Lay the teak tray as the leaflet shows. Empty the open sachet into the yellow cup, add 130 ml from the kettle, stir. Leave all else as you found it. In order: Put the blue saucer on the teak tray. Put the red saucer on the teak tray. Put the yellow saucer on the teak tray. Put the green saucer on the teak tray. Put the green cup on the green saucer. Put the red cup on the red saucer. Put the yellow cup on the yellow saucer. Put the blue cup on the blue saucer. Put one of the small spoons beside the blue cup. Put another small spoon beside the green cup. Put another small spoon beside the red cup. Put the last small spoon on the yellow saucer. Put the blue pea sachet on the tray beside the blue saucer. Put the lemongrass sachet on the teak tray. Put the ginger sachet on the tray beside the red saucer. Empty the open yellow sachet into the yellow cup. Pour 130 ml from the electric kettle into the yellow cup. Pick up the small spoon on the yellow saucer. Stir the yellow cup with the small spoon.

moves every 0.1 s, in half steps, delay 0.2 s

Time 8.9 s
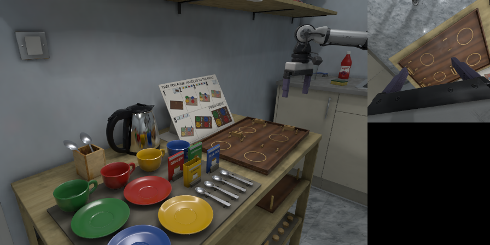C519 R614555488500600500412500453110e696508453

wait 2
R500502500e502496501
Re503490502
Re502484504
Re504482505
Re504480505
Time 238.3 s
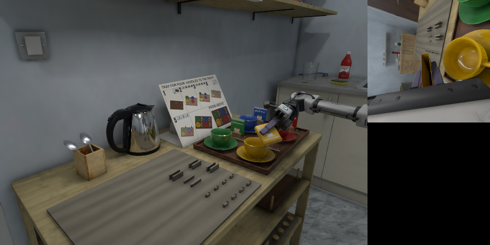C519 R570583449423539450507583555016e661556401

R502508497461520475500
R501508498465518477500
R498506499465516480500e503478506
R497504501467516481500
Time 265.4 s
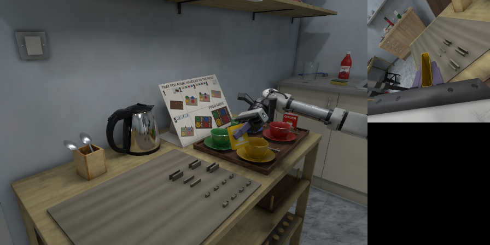C519 R539579435430542442455538581016e646564409

R400520446523476520500
R405534449522476522500
R413544454518478520500
R432548465514484515500
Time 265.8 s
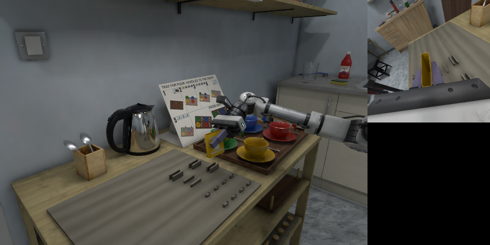C519 R518581423435542437437517576016e632569414

R454548475510490511500
R476544486506496506500
R490540494503498502500
R497524501
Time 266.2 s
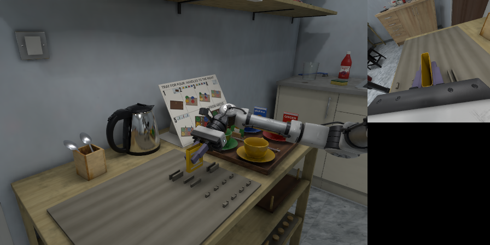C519 R503590415439542433427502568016e620574415

hold
R502500501
hold
hold
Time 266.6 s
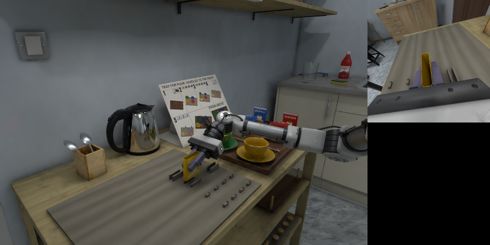C519 R502596415439542433426500567016e619576414

hold
R500502500
R500506500
R499508502
R499510502
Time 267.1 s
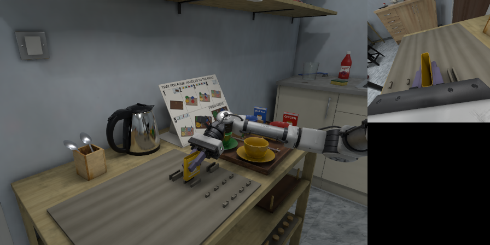C519 R502596415439542433426500568016e619576414

R500510500
R501510498
R500510500
R500510500
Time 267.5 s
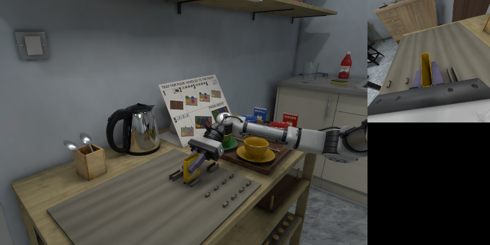C519 R502598415439542433426500568016e619576413

R498510499
R500510500
R500510500
R500510500
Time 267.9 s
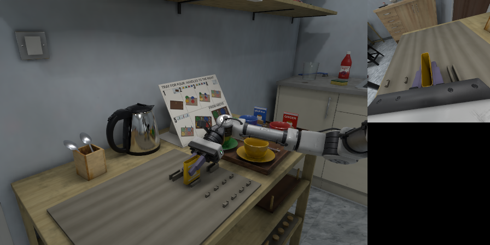C519 R502600415439542433426500568016e618577413

R500508500
hold
hold
hold
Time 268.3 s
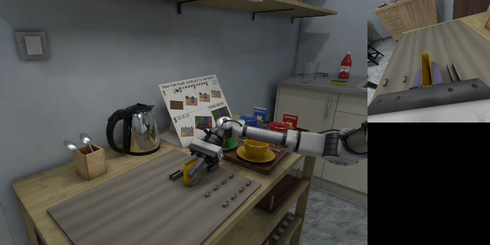C519 R502602415439542433426500568016e618578412

R500500500500500500530
hold
hold
hold
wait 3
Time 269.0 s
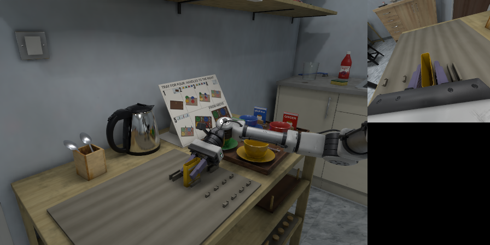C519 R502602415439542433426500568036e618578412

hold
hold
hold
R503484506
R509466512
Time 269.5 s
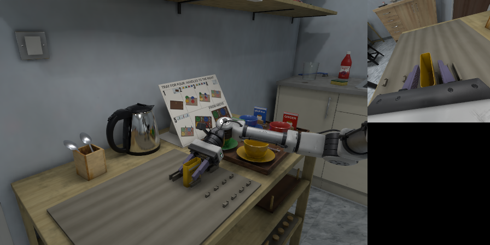C519 R502602415439542433426500568046e618578412

R518446520
R522434522
R518422517
R510422511
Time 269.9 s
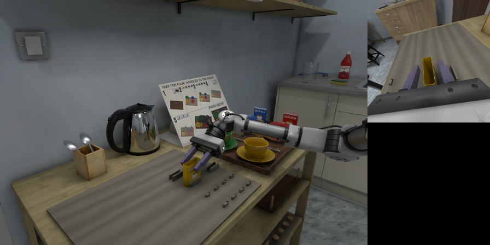C519 R505594418439542433426500568046e619575414

R506436506
R502456501
R500478500
hold
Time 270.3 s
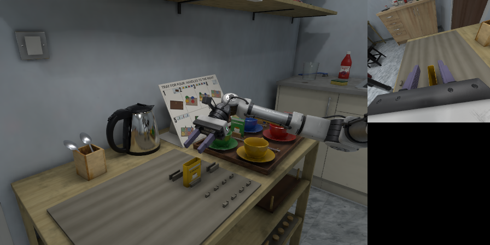C519 R507580420439543433426500568046e622569417

hold
R500500500
hold
R498500499
R492498498501500503500e500494504
R481496496500500507500e496492507
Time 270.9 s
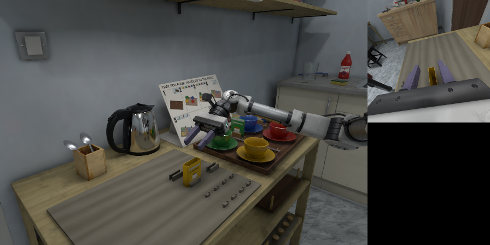C519 R507578420439542433426500568046e622568418

R468492495501502510500e490490508
R455490494503504515500e485488510
R441488493503506518500e480482514
R430486494506508522500e477478516
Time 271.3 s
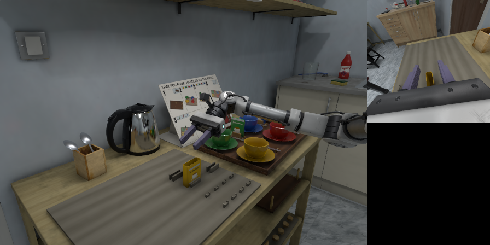C519 R502577419436539434427496568046e621566419

R420486495506510525500e471476518
R411486494508514526500e466472519
R406488498510518527500e461470519
R402490505514520527500e458464520
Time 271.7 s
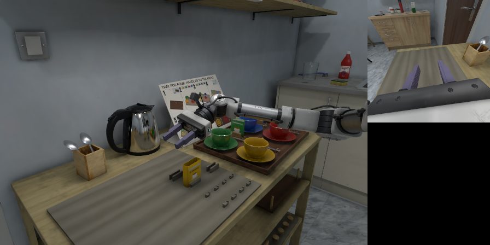C519 R487574418427531439433482572046e616562422

R401496511518524524500e454462519
R399500518522530522500e450460517
R404506525524534519500e450460515
R410512535529536514500e446456513
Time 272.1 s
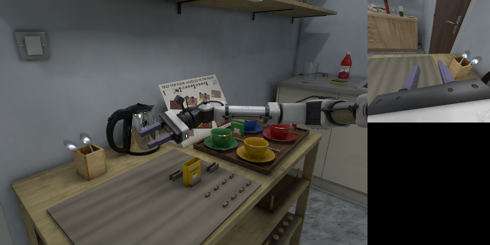C519 R467573419415523453448464577046e607555426

R418520545533540510500e443456511
R428524553539542504500e439450509
R442526559542542499500e439450506
R454522566546542497500
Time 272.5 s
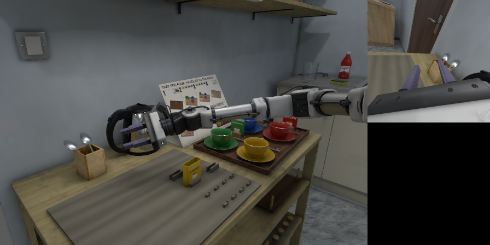C519 R450576426404522481472443577046e595547429

R469524570546542492500e443452499
R478518569547542488500e445452495
R492512569546542485500e446452494
R501506566545538482500e449458491
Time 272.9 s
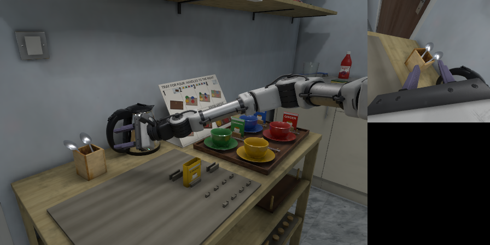C519 R441580440405525516490422561046e584538429

R510500562542536483500e455462490
R514494555541532482500e458466489
R518492548535530483500
R518490541530526485500
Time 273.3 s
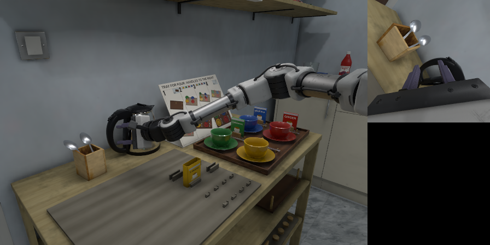C519 R442581452416525547493407537046e574529428

R516488532524522486500
R514490524519516488500
R510490515514512492500
R508496510
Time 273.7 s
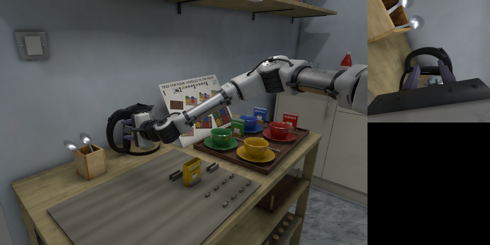C519 R445579460428522565487403519046e568524426

R502500504503504499500
hold
R498500499500500500500
hold
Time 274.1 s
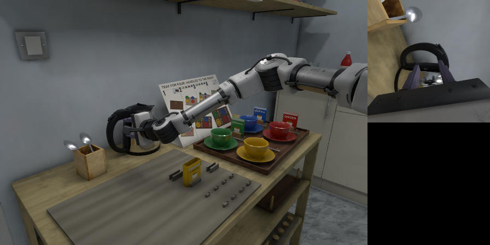C519 R446578462431521569485402515046e566522425

R500498500500500500510
R501500498
hold
hold
hold
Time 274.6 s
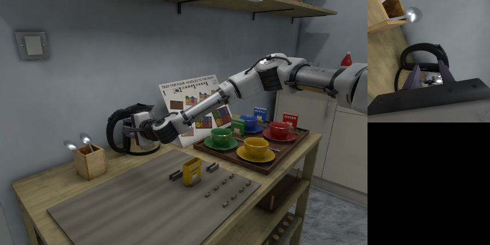C519 R446578462431521569485402515046e566522425

hold
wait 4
R493512508500498500500
R485524517
R479538525
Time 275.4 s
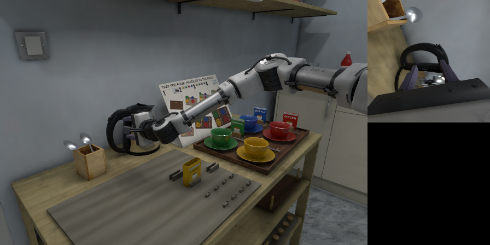C519 R446578462431521569485402515056e566522425

R477540528
R477534528502498504500
R476526530506498506500
R477518528507498508500
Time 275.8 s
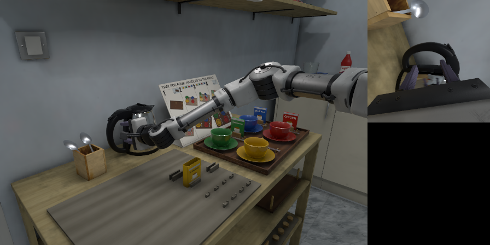C519 R442585467430521569485402515056e562528423

R476512525508500510500
R477506524512500512500
R477504524514500513500
R479502525513500514500
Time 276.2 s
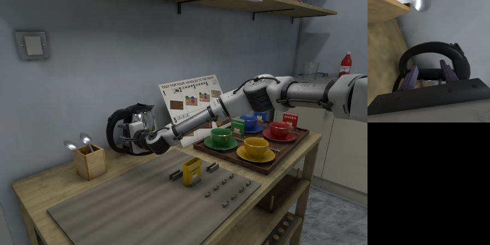C519 R437589472429513569491401509056e558536420

R482502519509500512500
R489500510506500506500
R497500505503500502500
hold
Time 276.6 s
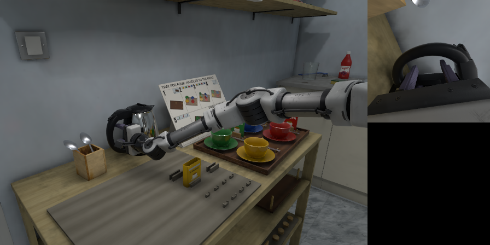C519 R433589477428501569500400501056e552545415

R500502500
hold
hold
R503500502500500500540
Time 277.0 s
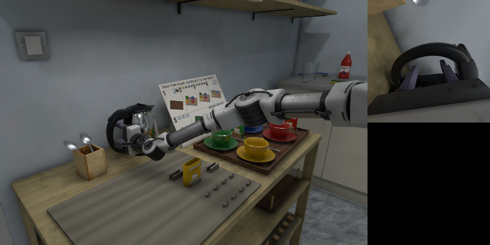C519 R433589477428500569500400500056e551546414

R506500506500500500540
R506500506500500500540
R503500502500500500540
R500500500500500500540
R500500500500500500540
